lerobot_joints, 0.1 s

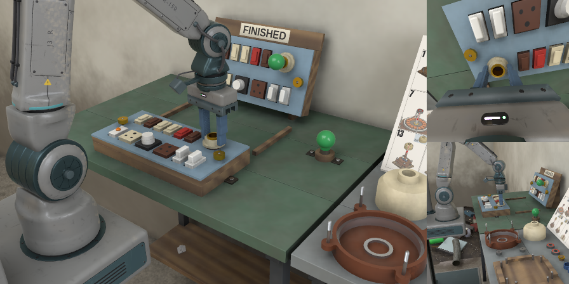R joints -1 7 -19 126 3 48 167, 408 -105 68, 0 0 -100, 12 99 0, 41. Torso joints 398. Camera -324 -735 565, 67 58 -47, 64 -77 -4
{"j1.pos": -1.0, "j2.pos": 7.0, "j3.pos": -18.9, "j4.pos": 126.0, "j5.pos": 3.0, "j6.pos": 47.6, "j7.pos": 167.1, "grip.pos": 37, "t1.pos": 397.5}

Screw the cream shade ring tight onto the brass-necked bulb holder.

{"j1.pos": 0.0, "j2.pos": 6.9, "j3.pos": -17.8, "j4.pos": 126.0, "j5.pos": 2.7, "j6.pos": 47.6, "j7.pos": 155.9, "grip.pos": 47, "t1.pos": 397.5}
